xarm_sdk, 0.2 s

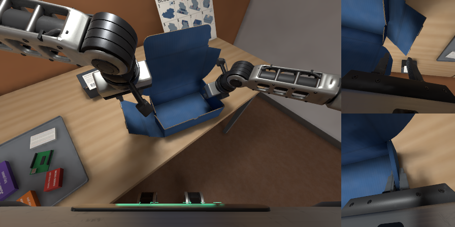R 521 -167 42, 44 18 -88, 40 -92 1, 8. L 379 118 195, 41 17 -90, -39 92 0, 46. Base. Head 0 55. Camera 112 0 477, 57 0 -82, 0 -100 0
right.set_servo_cartesian([520.8, -167.4, 42.4, 179.5, -28.2, 23.6])
right.set_gripper_position(65)
left.set_servo_cartesian([379.4, 118.4, 194.5, -179.8, 26.5, -156.8])
left.set_gripper_position(357)
base.move(0.0, 0.0, 0.0)
head.move(0.0, 54.9)

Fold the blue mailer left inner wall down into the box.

right.set_servo_cartesian([512.6, -154.8, 42.5, 180.2, -27.9, 15.8])
right.set_gripper_position(0)
left.set_servo_cartesian([404.2, 185.1, 192.6, -180.0, 26.0, -164.3])
head.move(0.1, 54.9)
